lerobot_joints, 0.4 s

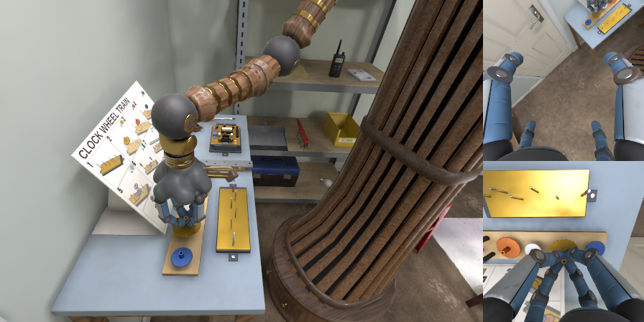R joints -2 31 -38 66 19 -92 11, 684 36 78, 0 0 -100, 90 44 0, 7, tips 0 -11 179, 13 0 179, 0 16 179, -14 0 178. L joints 101 50 -46 132 84 -115 86, 427 566 581, 49 -16 -86, -27 -96 2, 195, tips 0 110 179, 110 0 179, 0 -110 179, -110 0 179. Torso joints 575. Camera 720 447 575, -31 -73 -61, -94 35 6
{"right_j1.pos": -2.3, "right_j2.pos": 31.5, "right_j3.pos": -38.5, "right_j4.pos": 66.4, "right_j5.pos": 18.7, "right_j6.pos": -91.7, "right_j7.pos": 11.2, "right_grip.pos": 4, "right_thumb_x.pos": 0.0, "right_thumb_y.pos": -11.1, "right_thumb_z.pos": 178.9, "right_index_x.pos": 12.7, "right_index_y.pos": 0.0, "right_index_z.pos": 178.6, "right_middle_x.pos": -0.2, "right_middle_y.pos": 15.7, "right_middle_z.pos": 178.9, "right_ring_x.pos": -13.9, "right_ring_y.pos": -0.1, "right_ring_z.pos": 178.5, "left_j1.pos": 100.8, "left_j2.pos": 50.3, "left_j3.pos": -45.8, "left_j4.pos": 132.3, "left_j5.pos": 83.6, "left_j6.pos": -114.9, "left_j7.pos": 86.5, "left_grip.pos": 100, "left_thumb_x.pos": 0.0, "left_thumb_y.pos": 109.8, "left_thumb_z.pos": 178.8, "left_index_x.pos": 109.8, "left_index_y.pos": 0.0, "left_index_z.pos": 178.8, "left_middle_x.pos": 0.0, "left_middle_y.pos": -109.9, "left_middle_z.pos": 178.8, "left_ring_x.pos": -109.9, "left_ring_y.pos": 0.0, "left_ring_z.pos": 178.8, "t1.pos": 575.5}

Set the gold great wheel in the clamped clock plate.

{"right_j1.pos": -0.8, "right_j2.pos": 24.9, "right_j3.pos": -39.5, "right_j4.pos": 82.3, "right_j5.pos": 15.5, "right_j6.pos": -101.5, "right_j7.pos": 14.9, "right_grip.pos": 0, "right_thumb_x.pos": 0.0, "right_thumb_y.pos": -0.8, "right_thumb_z.pos": 173.3, "right_index_x.pos": -1.8, "right_index_y.pos": -0.1, "right_index_z.pos": 170.5, "right_middle_x.pos": -0.1, "right_middle_y.pos": -1.2, "right_middle_z.pos": 170.0, "right_ring_x.pos": -0.1, "right_ring_y.pos": -0.2, "right_ring_z.pos": 170.4, "left_j1.pos": 100.9, "left_j2.pos": 50.3, "left_j3.pos": -45.8, "left_j4.pos": 132.3, "left_j5.pos": 83.6, "left_j6.pos": -114.9, "left_j7.pos": 86.5, "left_grip.pos": 100, "left_thumb_x.pos": 0.0, "left_thumb_y.pos": 109.8, "left_thumb_z.pos": 178.8, "left_index_x.pos": 109.9, "left_index_y.pos": 0.0, "left_index_z.pos": 178.8, "left_middle_x.pos": 0.0, "left_middle_y.pos": -109.9, "left_middle_z.pos": 178.8, "left_ring_x.pos": -109.9, "left_ring_y.pos": 0.0, "left_ring_z.pos": 178.8, "t1.pos": 575.5}
